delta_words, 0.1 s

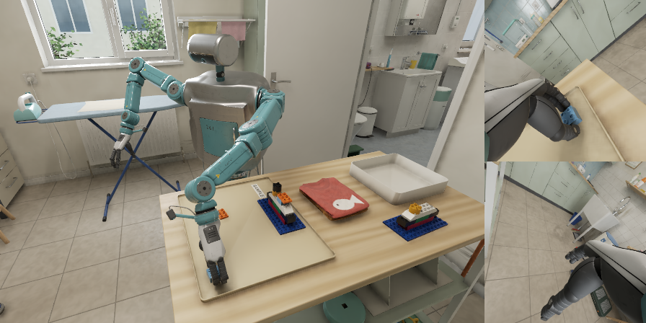R -607 608 1154, 0 100 0, -40 0 -92, 96, tips 15 -12 123, 21 106 124, 4 106 125. L -83 580 459, 0 100 0, -45 0 89, 40, tips 15 -19 124, 22 -74 125, 4 -74 125. Base. Camera 604, -1 47 88, 100 1 0

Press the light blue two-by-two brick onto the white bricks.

R right 0 L right 1 down 2 tipaway 0 close 7t500497500i500504500m500505500
